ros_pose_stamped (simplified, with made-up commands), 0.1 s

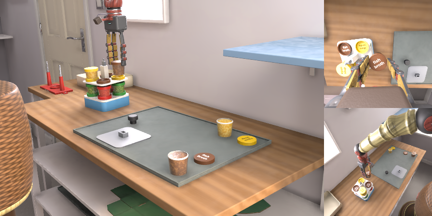R 656 130 1014, 0 0 -100, 4 -100 0, 57. Base. Camera -173 -1149 1259, 61 74 -29, 76 -64 -4
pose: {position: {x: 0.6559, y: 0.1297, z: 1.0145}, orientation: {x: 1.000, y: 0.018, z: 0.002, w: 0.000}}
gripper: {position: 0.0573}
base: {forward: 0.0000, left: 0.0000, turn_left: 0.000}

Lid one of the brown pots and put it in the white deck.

pose: {position: {x: 0.6802, y: 0.1696, z: 1.0440}, orientation: {x: 1.000, y: 0.023, z: 0.002, w: -0.003}}
gripper: {position: 0.0489}
base: {forward: 0.0000, left: 0.0001, turn_left: 0.000}
